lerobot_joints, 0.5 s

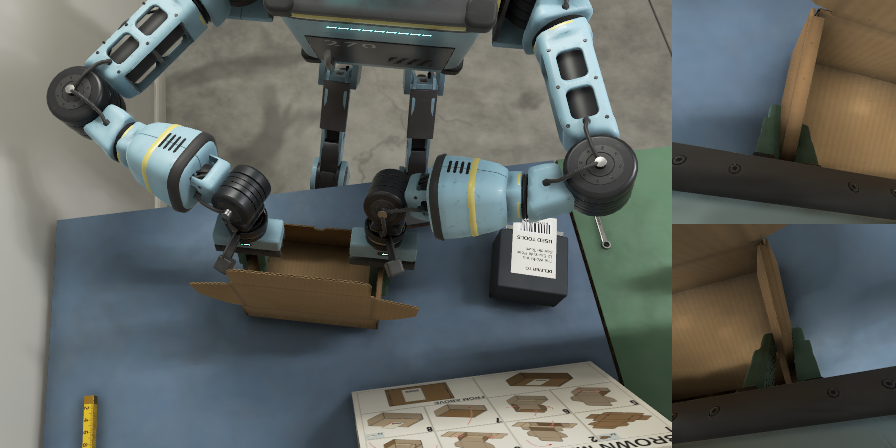R joints 105 43 -85 114 68 -86 70, 496 -180 51, 21 -1 -98, 1 -100 1, 19. L joints 117 20 -108 110 56 -76 100, 502 45 24, 44 0 -90, 2 -100 1, 9. Torso joints 387. Base. Camera 836 38 1098, -38 -7 -92, -13 99 -3
{"right_j1.pos": 105.0, "right_j2.pos": 43.3, "right_j3.pos": -85.3, "right_j4.pos": 114.2, "right_j5.pos": 68.0, "right_j6.pos": -86.2, "right_j7.pos": 70.4, "right_grip.pos": 17, "left_j1.pos": 117.5, "left_j2.pos": 19.9, "left_j3.pos": -108.1, "left_j4.pos": 110.2, "left_j5.pos": 55.6, "left_j6.pos": -75.7, "left_j7.pos": 100.0, "left_grip.pos": 8, "t1.pos": 387.2, "forward.pos": 0.0, "left.pos": 0.0, "turn_left.pos": 0.0}

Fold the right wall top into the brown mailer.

{"right_j1.pos": 101.6, "right_j2.pos": 46.1, "right_j3.pos": -88.7, "right_j4.pos": 121.5, "right_j5.pos": 46.9, "right_j6.pos": -82.5, "right_j7.pos": 77.6, "right_grip.pos": 7, "left_j1.pos": 116.7, "left_j2.pos": 19.4, "left_j3.pos": -109.3, "left_j4.pos": 110.5, "left_j5.pos": 52.1, "left_j6.pos": -75.6, "left_j7.pos": 101.9, "left_grip.pos": 0, "t1.pos": 386.5, "forward.pos": 0.1, "left.pos": -0.1, "turn_left.pos": 0.0}
